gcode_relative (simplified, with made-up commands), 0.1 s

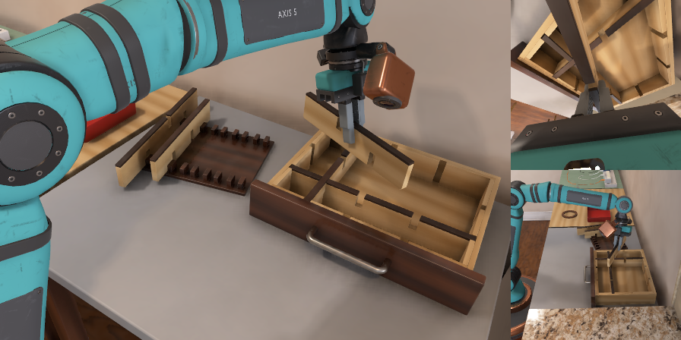R 705 -279 155, -18 -28 -94, 83 -55 0, 12. Camera 18 -369 588, 73 29 -62, 40 -92 4

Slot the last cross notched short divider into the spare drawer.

G91 G1 X-1.0 Y-17.9 Z0.3 A0.3 B0.0 C-7.6 S0.0
